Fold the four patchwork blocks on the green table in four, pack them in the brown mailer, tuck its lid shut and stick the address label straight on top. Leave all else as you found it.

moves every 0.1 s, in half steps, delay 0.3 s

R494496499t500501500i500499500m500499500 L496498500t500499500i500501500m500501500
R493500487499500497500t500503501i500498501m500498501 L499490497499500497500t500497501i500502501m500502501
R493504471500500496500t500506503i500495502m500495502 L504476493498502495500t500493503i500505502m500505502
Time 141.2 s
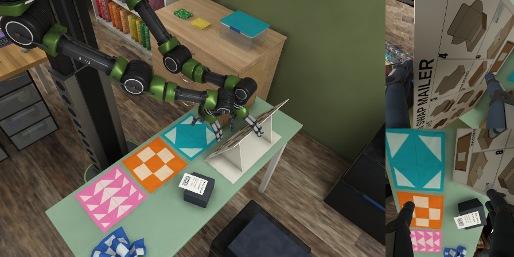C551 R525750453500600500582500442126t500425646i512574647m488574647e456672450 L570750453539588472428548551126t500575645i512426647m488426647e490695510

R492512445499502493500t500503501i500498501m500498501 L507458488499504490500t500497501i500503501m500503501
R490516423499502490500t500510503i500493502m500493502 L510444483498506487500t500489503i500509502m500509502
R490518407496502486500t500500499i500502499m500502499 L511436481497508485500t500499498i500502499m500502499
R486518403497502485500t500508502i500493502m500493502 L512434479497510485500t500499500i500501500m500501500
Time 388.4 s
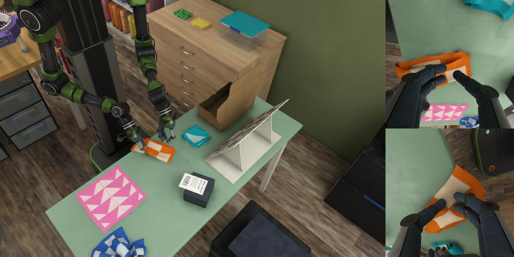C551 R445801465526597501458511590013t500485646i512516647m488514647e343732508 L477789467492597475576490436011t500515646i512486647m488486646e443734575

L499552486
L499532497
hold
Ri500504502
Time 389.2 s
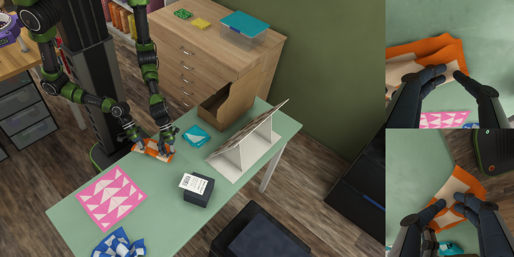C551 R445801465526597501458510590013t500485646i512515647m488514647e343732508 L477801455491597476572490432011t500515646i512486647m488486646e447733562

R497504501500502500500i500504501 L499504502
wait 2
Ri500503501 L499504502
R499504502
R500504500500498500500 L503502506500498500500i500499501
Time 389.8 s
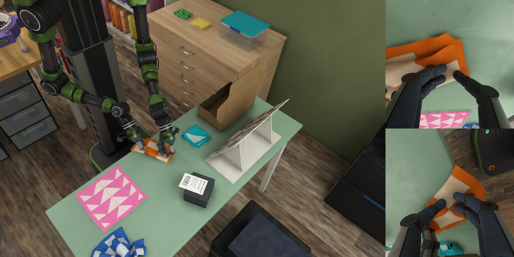C551 R445801465526597501459510591013t500485646i512515647m488514647e343732508 L477801455491597476572490432011t500515646i512487646m488486646e447733562

R501504498500496500500 L508502511500496500500
R504504493500494500500 L514502519500492500500i500498501
R506504490500492500500 L519504527500488500500
R507504488498490499500 L523504533500486500500i500497501
R507506488498490499500i500500501 L522504538500486500500
R508504486498490499500 L520504539500484500500i500496502
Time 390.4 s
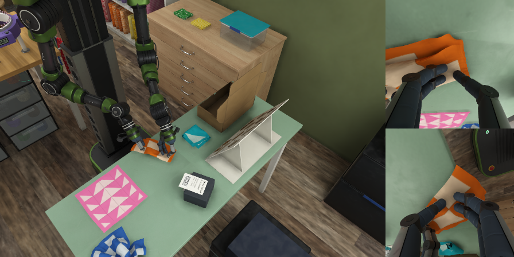C551 R445801465526597501457510590013t500485646i512516647m488514647e343732508 L478801456491597476574490433011t500515646i512488646m488486646e447733563

R508504486500490500500i500499501 L517504539500484500500
R508504486500490500500i500498501 L514504540500484500500i500495502
R510504487501490498500 L511504543500484500500
R510504487501490498500i500498501 L508504543500486500500i500495502
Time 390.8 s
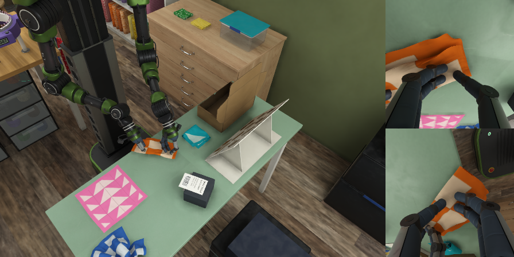C551 R446801463526597502453510588013t500485646i512517647m488514647e345732509 L481801461493596475578490439011t500515646i512488646m488486646e446733566

R510504487498490499500 L505504544500486500500i500495502
R508504486498488499500 L501504544500486500500i500494502
R508502486498488499500 L494506543501484498500
R508504486500488500500 L489504540501484498500
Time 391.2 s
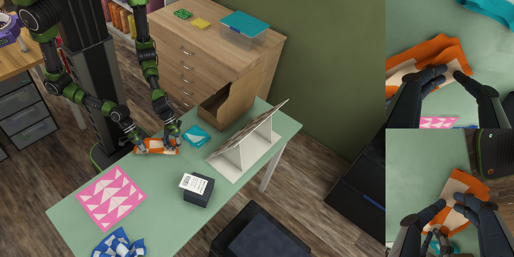C551 R447801461526597504448510585012t500485646i512514647m488514647e347732509 L483801466495596474583490446011t500515646i512488646m488486646e444734571

R508504486500490500500i500501500 L485504540501484498500i500494502
R508504486500490500500 L483504539500484500500
R508504486500490500500 L480504537500484500500
R508502486498490499500i500501500 L478504536502484501500i500494503
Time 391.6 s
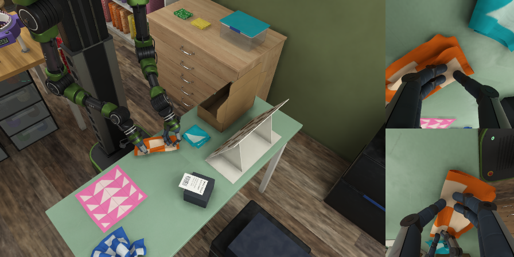C551 R448801459525597506443510582012t500485646i512513647m488514647e349733509 L483801473497596473587489453011t500515646i512487646m488486646e443734576

R508502486498490499500 L475504532500486500500
R508504486500490500500 L474504531500486500500
R507504488500488500500 L472504530500486500500i500493503
R506504490500490500500 L472504526502486501500
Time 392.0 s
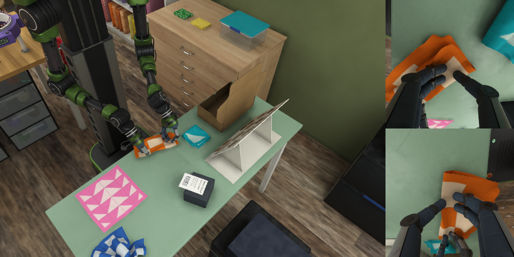C551 R450801457525597507439510578012t500485646i512514647m488514647e351733508 L480801478500596473591489460011t500515646i512487646m488486646e441734581

R505502491 L478504520502488501500
R504502493501496498500i500501501 L484506512i500492502
hold
hold
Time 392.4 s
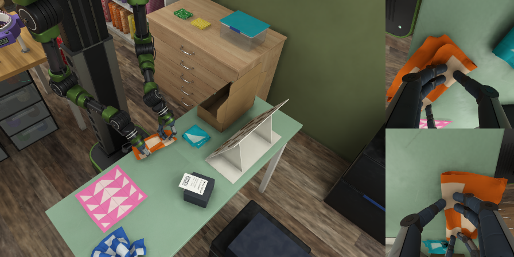C551 R451801455524597508434510575012t500485646i512514646m488514647e353733507 L476801482502596473594489467011t500515646i512487647m488486646e440734586

R501504498498498499500
Li500492503
L498504503
R500504500500500500500
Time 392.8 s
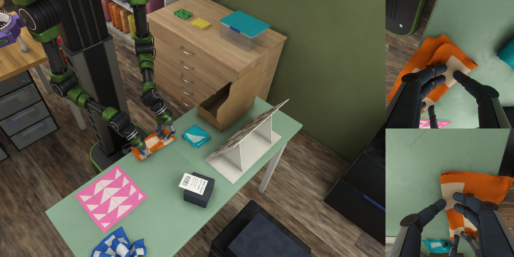C551 R451801455525596509433510574012t500485646i512514646m488514647e354733507 L475801483502596474595490470011t500515646i512487646m488486646e440734586

L497504505i500492503
L493504508i500492503
R497504501 L488504514
R495502504 L483504518
R493504505 L481504522
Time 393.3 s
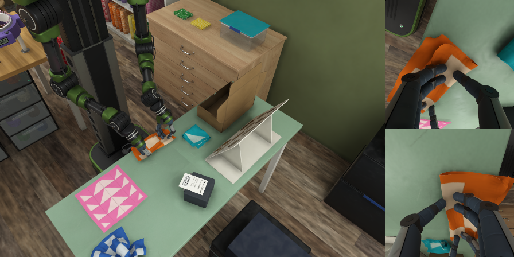C551 R451801455525597509433510573012t500485646i512514646m488514647e354733507 L475801483502596474595490470011t500515646i512486646m488486646e440734586

R493504505 L480504523
R493502505 L480504523
Ri500504502 L481504522
R496502503 L486504517i500493502
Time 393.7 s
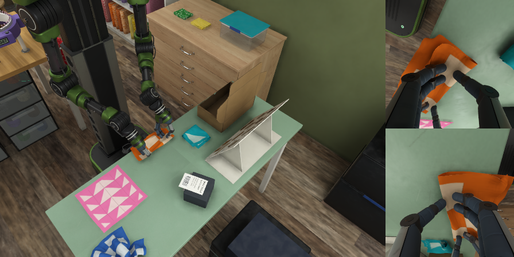C551 R451801455525597509433510573011t500485646i512512646m488514647e353733507 L473801485502596474595490471012t500515646i512486647m488486646e440734589

Ri500505502
R497504501i500505502
Li500494501
Ri500506502 Li500495501
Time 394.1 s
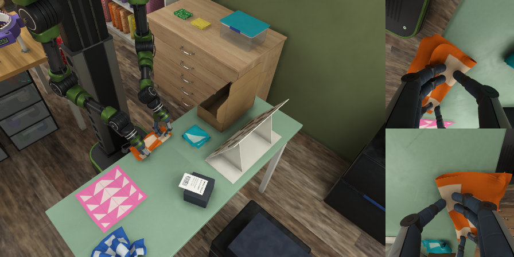C551 R450801456525596509433510573011t500485646i512512646m488514647e352733508 L470801488502596474595490471012t500515646i512485647m488486646e440733592

hold
Ri500507502 Li500496501
Li500497501
Ri500508503
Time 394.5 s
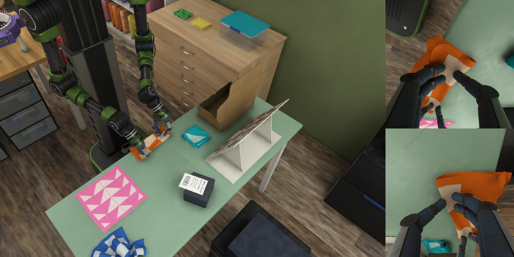C551 R450801456525596509433510573011t500485646i512512646m488514647e352733508 L470801488502596474595490471013t500515646i512484647m488486646e440733592

R497492501 L500490504i500498502
R497472501t500499500i500508503 L500466504t500501500m500499500
R498454503497500501500i500508502 L498452503500506496500
R497442505494500499500i500500499 L496448503499512490500i500502499
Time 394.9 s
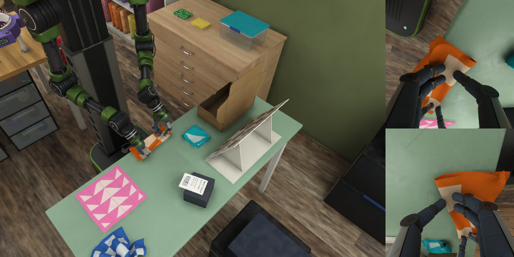C551 R450801456525596509433510573011t500485646i512513646m488514647e352733508 L470801488502596474595490471013t500515646i512484647m488486646e440733592

R489446516486498497500t500498500m500502500 L493458505499520486500t500501500m500499500
R476458535475498495500t500499500i500495498m500501500 L491468509497528480500i500503498
R464472553469498494500t500497500i500499499m500504500 L488478514497532477500t500502500i500501499m500498500
R452482565464498494500t500499500i500499499m500501500 L483486518498536476500t500501499m500499500
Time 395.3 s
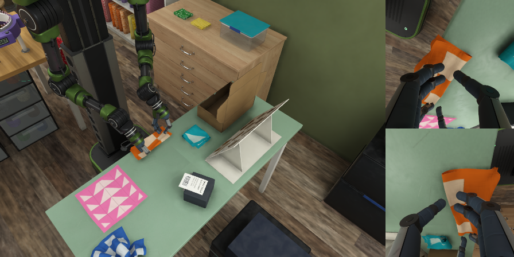C551 R450796456525597508433511573016t500484646i512520648m488514647e351733509 L470795489503596474594488468015t500515646i512482648m488485646e440733594

R451488564465500489500t500497500i500502500m500503500 L479490521498536476500t500502500i500498500m500498500
R454496557467500486500t500500499i500501500m500501500 L478492522498536476500t500501500i500499500m500499500
R458502550470500481500t500497500i500503500m500503500 L477494524496536475500t500502500i500498500m500498500
R463506546471500477500t500499500i500501500m500501500 L477496524496534475500t500501500i500499500m500499500
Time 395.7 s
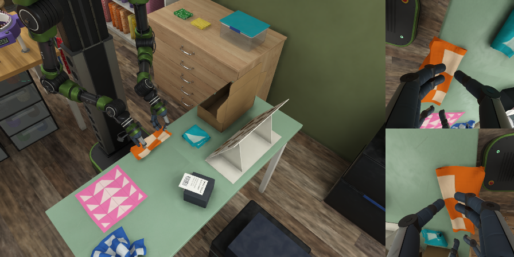C551 R445790462527596494433523570018t500482646i512517647m488517647e339731511 L468791490510595472586478454016t500517646i512484647m488484646e440732599

R465510542472500475500t500497500i500503500m500503500 L475502528492526473500t500503500i500497500m500498500
R467512539471500474500t500499500i500501500m500501500 L472506530485514469500t500501500i500499500m500499500
R472514535471502474500t500497500i500503500m500503500 L467512534479506468500t500503500i500497500m500497500
R474516531471502474500t500498500 L464516535473502467500t500501500i500499500m500499500
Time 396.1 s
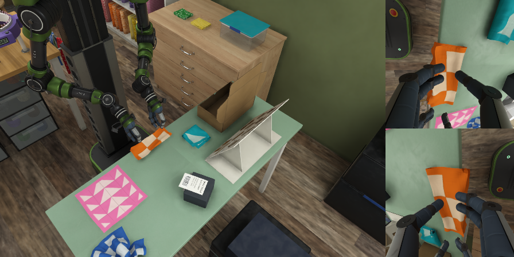C551 R438790470534591477436541565022t500480645i512519647m488519647e325726507 L465790494517593468571466439019t500518645i512483647m488482647e441730607

R478518527472500473500 L465518533470500467500t500503500i500497500m500497500
R480522523472500473500 L469520531468500466500
R482528520472500473500 L471526527467498468500
R485534519472500473500 L475532525467500468500
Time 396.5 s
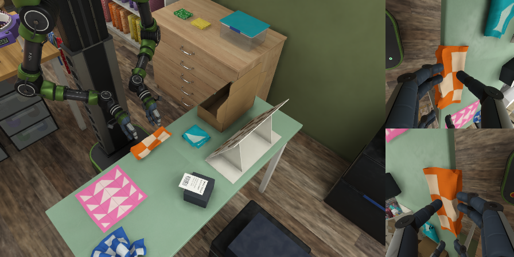C551 R433792476545581463443558558027t500478645i512521647m488521647e320723494 L460791499530586459560449439024t500521646i512480647m488480647e449727613

R486538517473500474500 L478540520469500469500
R488542514473500474500 L481546517469500469500
R492542510475500475500 L486548513470500472500
R495540504477500476500 L491546509472500473500
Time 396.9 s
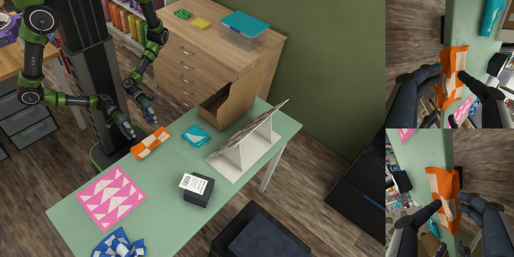C551 R430796479556567452452574547028t500477645i512522647m488522647e326724483 L456795503545571446550429449027t500523646i512478647m488478647e458728609

R500534500479500479500 L496540503474500476500
R503528499482500483500 L501534498479500479500
R504520497488500489500 L504524497487500486500
hold
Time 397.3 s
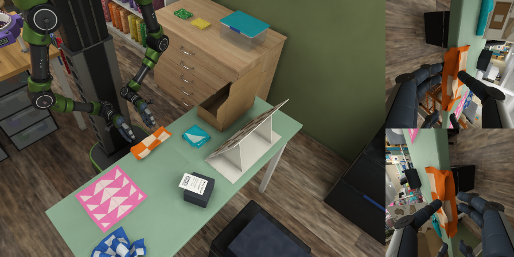C551 R429803480565551444464586536028t500477645i512522647m488522647e338729482 L454802505555552435537415463028t500523646i512478647m488478647e457731598

hold
hold
L500500500500500500500
hold
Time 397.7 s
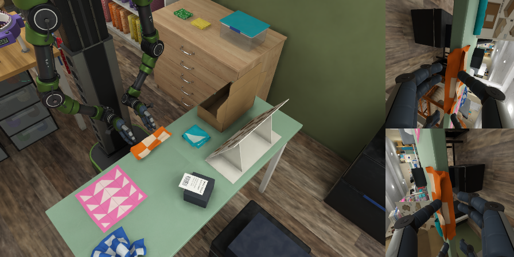C551 R430806480569541440471591529028t500477645i512522647m488522647e345731486 L454806504559541431528409471028t500523646i512478647m488478647e451733590

Rt500498500i500502500m500502500 Lt500502500i500498500m500498500
R499502497 L497500496
R498502492t500496500i500504500m500504500 L498502492t500504500i500496500m500496500
R496504486 L497504485
R496506482t500496500i500504500m500504500 L497506480t500504500i500496500m500496500
R498506478t500496500i500504500m500504500 L497506477t500504500i500496500m500496500
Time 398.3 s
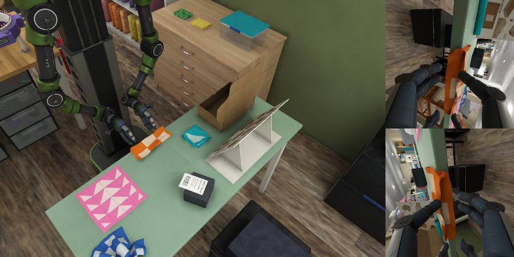C551 R430806480569541440471591529030t500476645i512523647m488523647e345731487 L454807504560540431528409471030t500524646i512477647m488477647e451733590

R499504477t500496500i500504500m500504500 L498504476t500504500i500496500m500496500
R502502476t500496500i500504500m500504500 L500504475t500504500i500495500m500495500
R502502476t500496500i500504500m500504500 L503502474t500504500m500496500
R504502472t500496500i500504500m500504500 L504500472t500504500i500496500m500496500
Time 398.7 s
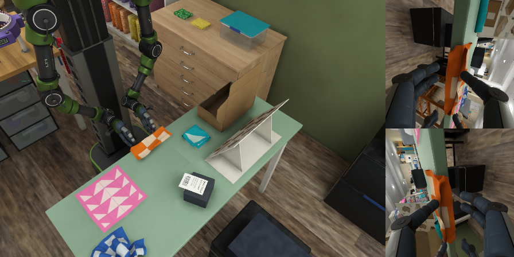C551 R429807477569541440471591529039t500471646i512527647m488527647e344731488 L454807501559540431528409471039t500529646i512473647m488473647e449734587

R505500471t500496500i500504500m500504500 L505500471t500504500i500496500m500496500
R507500467t500496500i500504500m500504500 L507498467t500504500i500496500m500496500
R508498465t500496500i500504500m500505500 L508498465t500504500i500496500m500496500
R509496468i500504500 L510496469i500496500m500496500
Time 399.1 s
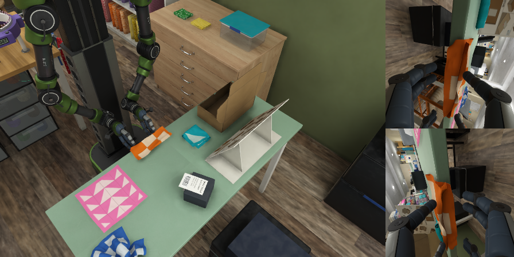C551 R430808473569541440471591529048t500467646i512532647m488532647e341731491 L454808497560540431528409471048t500533646i512468647m488468647e446734585

R508494473 L510494474m500498500
R508486482 L510486483i500499500
R508480493t500501500i500499500m500499500 L508480490t500499500i500501500m500501500
R510476503t500505499i500496499m500496499 L509478505t500495499i500505499m500504499
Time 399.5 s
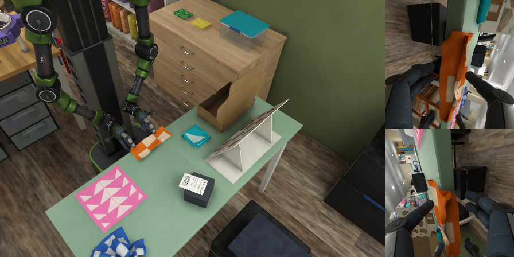C551 R431808467569541440471591529057t500462646i512536647m488536647e339731496 L456808492560540431528409471057t500538646i512464647m488464647e444734583

R509478512t500504500i500496500m500496500 L508478514t500496500i500504500m500504500
R510484519t500503500m500497500 L510484519t500496500i500503500m500503500
R508488523t500507499i500495499m500494499 L509488521t500492499i500506499m500507499
R507494524t500501500i500499500m500499500 L508492523t500499500i500501500m500501500
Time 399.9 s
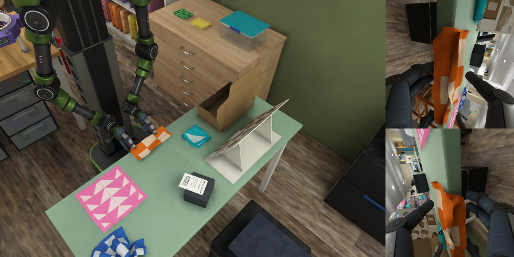C551 R432805465569541440471591529056t500463645i512536647m488536647e337730498 L457805490560541431528409471056t500537645i512464647m488464647e445734584

R506496522t500505500i500496500m500496500 L505496524t500494499i500505499m500505499
R504498521m500497501 L503498523t500498501i500503501m500503501
R503498520t500504500i500496500m500495500 L502500522t500497500i500502500m500502500
R502500522t500504500i500495500m500495500 L501500519t500492498i500506499m500506499
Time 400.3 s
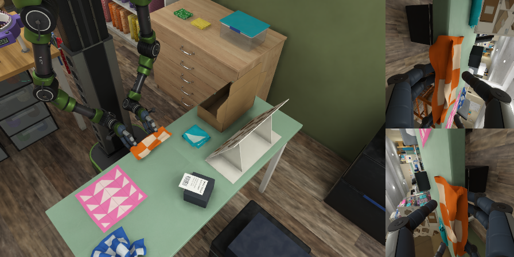C551 R434803468569541440471591529046t500469645i512532646m488531646e337730495 L458803493559541431528409471044t500530645i512469646m488470646e447734589

R500502521t500504500m500495500 L501502519t500496500i500505500m500504500
R499504518t500504500i500496500m500495500 L499502518t500497501m500504501
R498504515t500504500i500496500m500495500 L499504518t500498502i500503501m500503501
R499504513t500504500i500496500m500495500 L499504513t500496500i500504500m500504500
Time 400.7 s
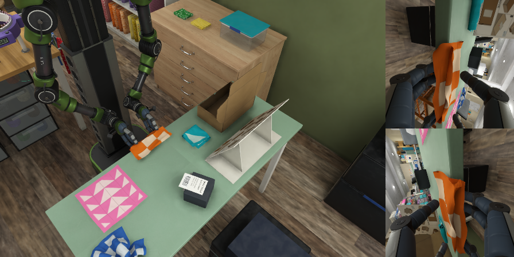C551 R434803472569541440471591529038t500473645i512528646m488527647e339730492 L459803496560540431528409471037t500526645i512472646m488473646e449733591

R501504510t500504500i500496500m500495500 L501504510t500495500i500505500m500505500
R503504506t500504500i500496500m500495500 L502504505t500496500i500505500m500505500
R503504504t500504500i500496500m500495500 L503506504t500496500i500505500m500505500
R503504502i500496500m500497500 Lt500498500i500501500m500501500
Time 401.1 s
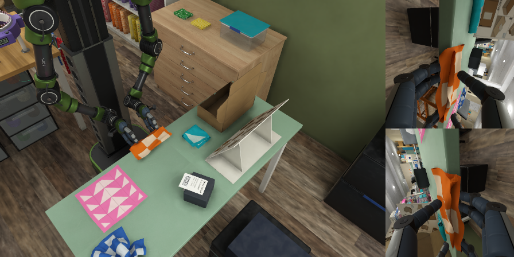C551 R434804474569541440471591529028t500478645i512523646m488521647e340731491 L459804499560540431528409471028t500522646i512477647m488477647e450733592

R502504501i500496500 L502504501t500494498i500504499m500504499
Rt500502499i500498499m500497499 Lt500499500i500501500m500501500
Rt500507498i500496499m500494498 Lt500496499i500504499m500504499
Rt500501500i500499500m500498500 L500500500t500493497i500506498m500506498
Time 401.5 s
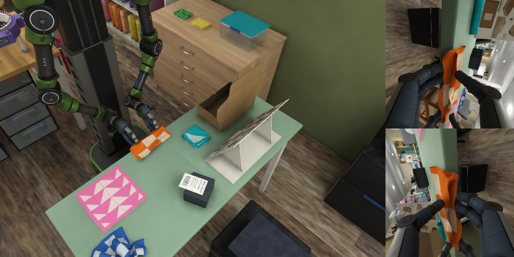C551 R435804475569541440471591529019t500482645i512519646m488516647e342731491 L459804499560540431528409471018t500517645i512482647m488482647e450733592

Rt500504499i500496499m500497499 Lt500491497i500507498m500507498
Rt500497502i500500501m500503501 Lt500495498i500504499m500504499
Lt500500501i500500501m500500501
Li500500501m500500501
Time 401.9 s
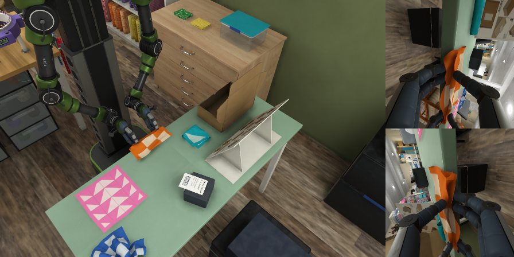C551 R435805475569541440471591529010t500486644i512515646m488512646e342731491 L460805499560540431528409471010t500513644i512486646m488486646e449733592

Lt500502502i500499501m500499501
Lt500502501
hold
Lt500501501
Lt500501501i500499501m500499501
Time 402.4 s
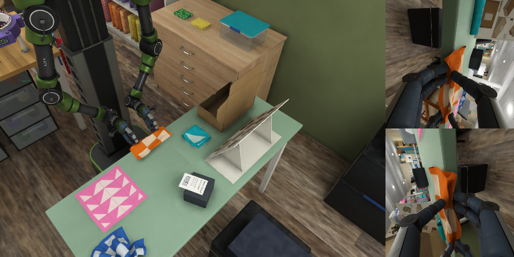C551 R435805475569541440471591529014t500484646i512515647m488515646e342731491 L460805499560540431528409471003t500509644i512489645m488489646e449733592

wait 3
R500500500497500498500 L500500500497500498500
R500500500492500493500 L499500502492500493500
R502500501488500489500 L499498502488500489500
R500500500484500484500 L499500502484500484500
R502500501483500481500 L500498500483500481500
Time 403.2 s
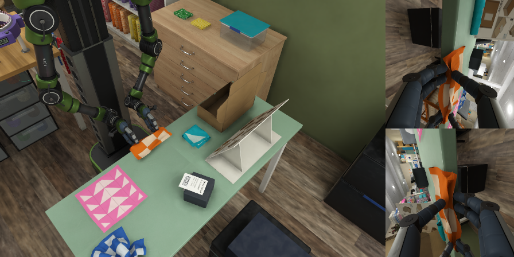C551 R435805475569540440471591529015t500484646i512515647m488515646e342731491 L460805499560540430528408471007t500511645i512488647m488488647e449733592

R500500500481500480500 L500498500481500480500
R502498501484500484500 L500498500484500484500
R502498501486500488500 L500498500486500488500
Lt500505500i500497500m500497500
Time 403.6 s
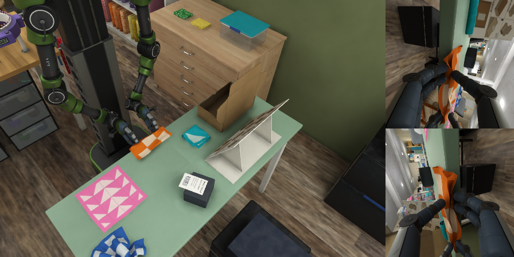C551 R435805475571530437478595521015t500484646i512515647m488515646e348733494 L460805499562530428521405478007t500511645i512488647m488488647e446734586

R500500500
hold
hold
hold
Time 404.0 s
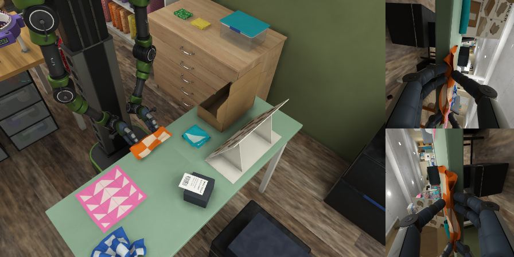C551 R436804475574520435486598514015t500484646i512515647m488515646e356734498 L460804499564519426514402486008t500512645i512487647m488487647e441734578

Rt500501500i500499500m500499500 Lt500499500i500501500m500501500
Rt500504499i500498500m500498500 Lt500498499i500502499m500502499
Rt500502500i500499500m500499500 Lt500500501i500501500m500501500
R499500502t500502500i500499500m500499500 L500502500t500500501
R499502502t500505498i500496499m500496499 Lt500496499i500503499m500503499
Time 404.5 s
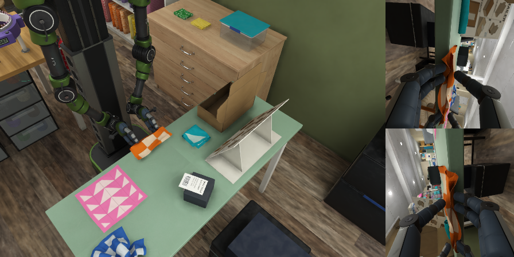C551 R435804474574519435486598513014t500484646i512515647m488515646e357734498 L460804499564519426513402486014t500516645i512485647m488485647e441734577

Rt500505500i500495500m500495500 L498504499t500495500i500504500m500504500
R500502500 Lt500495500i500504500m500504500
R500502500t500503501i500496501m500496501 Lt500496501i500503501m500503501
Rt500504500i500495500m500496500 Lt500495500i500504500m500504500
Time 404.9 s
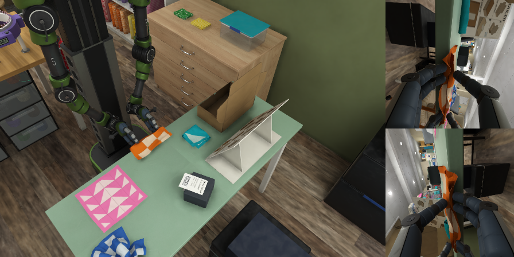C551 R435805475574519435486598513007t500488645i512512646m488512646e357734498 L460804499564519426513402486010t500514645i512487646m488487646e441734577

Rt500505500i500495500m500495500 Lt500495500i500505500m500505500
Rt500505500i500494500m500494500 Lt500495500i500505500m500505500
Rt500506500i500494500 L499502502t500495500i500505500m500505500
Rt500502499i500495499 Lt500495500i500506500m500506500
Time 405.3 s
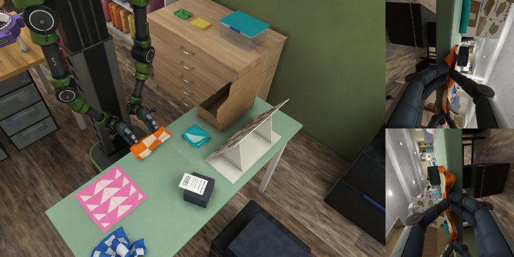C551 R435805474574519435486598513000t500493646i512507647m488508647e358734498 L460805499564519426513402486000t500508646i512491647m488491647e440734576

R499500502t500509496i500493497m500492497 Lt500497499i500507499m500506499
Rt500514493i500488494m500488494 Lt500492497i500506498m500505498
Rt500517491i500486493m500486493 Lt500486494i500511495m500509496
Rt500517492 Lt500482491i500514493m500512494
